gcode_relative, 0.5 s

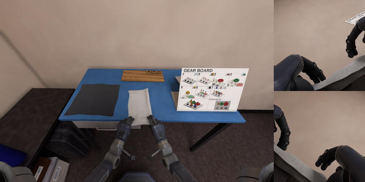R 451 -86 834, 86 30 -41, 39 13 91, 52, tips 15 14 124, 23 80 125, 6 81 126, -10 40 66, -21 39 59. L 451 36 835, 85 -33 -40, -38 14 -92, 15, tips 16 -34 126, 24 -64 126, 7 -65 127, -10 -40 66, -22 -39 60. Base. Head 0 46. Camera 111 0 1478, 70 0 -72, 0 -100 0

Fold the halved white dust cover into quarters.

T1 G91 G1 X0.0 Y0.0 Z0.0 A0.0 B0.0 C0.0 S51.9
T2 G91 G1 X-0.3 Y0.0 Z0.2 A0.0 B0.0 C0.0 S0.0
T2 M100 (thumb) 1.4 -12.3 -5.2
T2 M100 (index) -0.4 6.8 -2.2
T2 M100 (middle) -0.7 8.7 -2.8
T2 M100 (ring) 0.0 0.0 -5.6
T2 M100 (little) 0.9 -1.0 -4.4
